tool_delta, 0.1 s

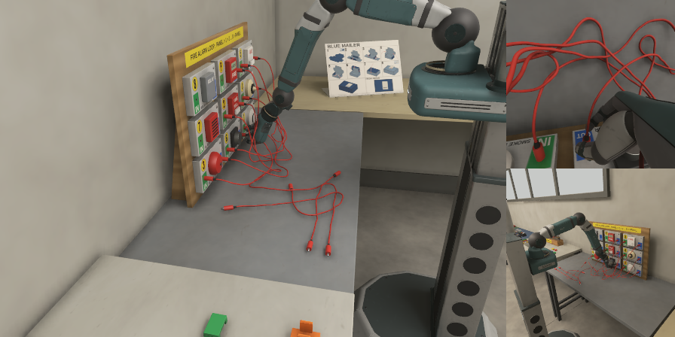R -41 562 1412, -62 35 70, -11 85 -51, 12, tips 15 28 124, 15 66 126, 7 44 74. Base. Camera 1442, -2 45 89, 100 4 0

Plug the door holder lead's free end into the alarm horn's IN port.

R501500496500500500499t500499500i500500500m500500500
